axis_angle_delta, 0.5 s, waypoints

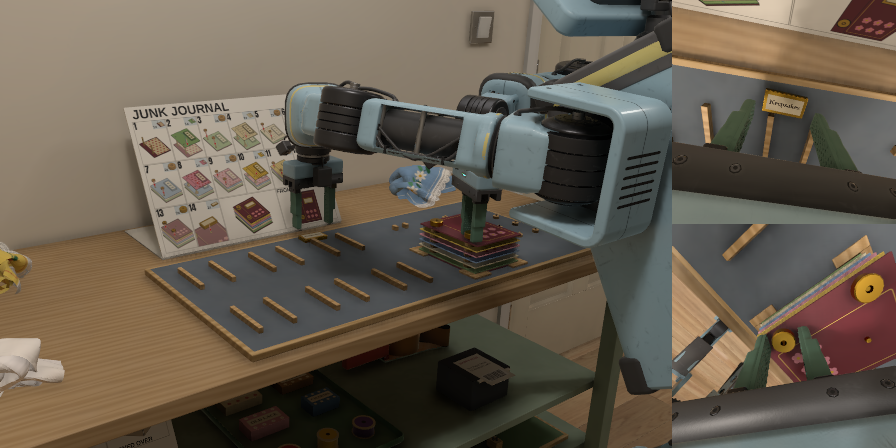R 368 95 85, 0 0 -100, 92 -39 0, 32. L 655 244 54, -2 0 -100, -6 -100 0, 62. Base. Camera -486 1040 514, 76 -57 -32, -59 -81 3

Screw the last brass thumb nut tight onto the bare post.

right position: 0.0 0.0 0.0; rotation: 0.00 0.01 -1.00 0.7; gripper: 0.0
left position: 0.0 0.0 0.0
